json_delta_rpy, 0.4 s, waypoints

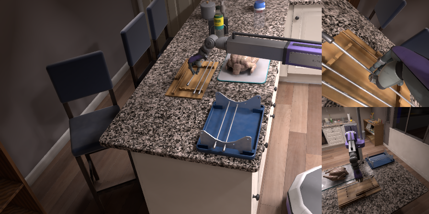R 906 139 82, 0 0 -100, 96 29 0, 2, tips 15 39 122, 23 56 121, 6 56 123, -8 29 69, -17 31 61. Base. Camera -77 1456 1072, 57 -57 -59, -77 -62 -16

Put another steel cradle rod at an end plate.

{"arm": {"position": {"x": -35.6, "y": 22.5, "z": 68.9}, "grip": 0.00, "thumb": {"thumb_x": 0.4, "thumb_y": 5.7, "thumb_z": -2.0}, "index": {"index_x": -0.5, "index_y": -2.8, "index_z": -0.8}, "middle": {"middle_x": -0.2, "middle_y": -3.7, "middle_z": -1.7}, "ring": {"ring_x": 0.0, "ring_y": 0.0, "ring_z": -1.9}, "little": {"little_x": 0.6, "little_y": 0.2, "little_z": 0.5}}, "base": {"forward": -0.1, "left": 0.0, "turn_left": 0.0}}
